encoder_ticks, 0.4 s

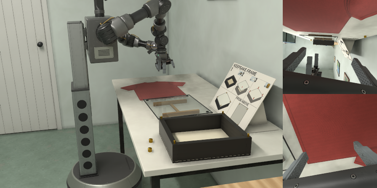R joints 118 -8 -134 105 -38 16 -160, 457 -16 164, 0 0 -100, 0 100 0, 110. L joints 58 45 -73 81 -45 41 25, 542 167 134, -5 -93 -35, 98 -11 16, 110. Torso joints 775. Base. Camera -114 -2042 639, 19 94 -29, 98 -21 -4
3389,1955,524,3243,1616,2229,222,110,2713,2559,1216,2964,1537,2514,2336,110,775,0,0,2048

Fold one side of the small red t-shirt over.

3388,1955,524,3244,1616,2228,223,110,2880,2364,1002,2819,1455,2458,2340,110,776,0,0,2048
